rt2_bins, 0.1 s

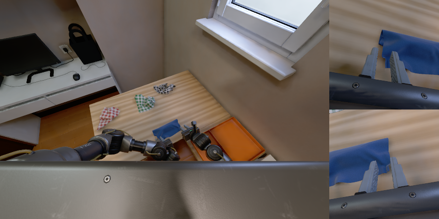R 432 -136 76, 68 35 -64, 46 -89 0, 24. L 342 39 76, 68 35 -64, 46 -89 0, 24. Base. Head 0 58. Camera 119 0 825, 53 0 -85, 0 -100 0

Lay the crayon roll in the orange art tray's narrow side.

0 129 129 128 128 132 124 186 127 129 128 128 130 128 191 128 128 128 128 128
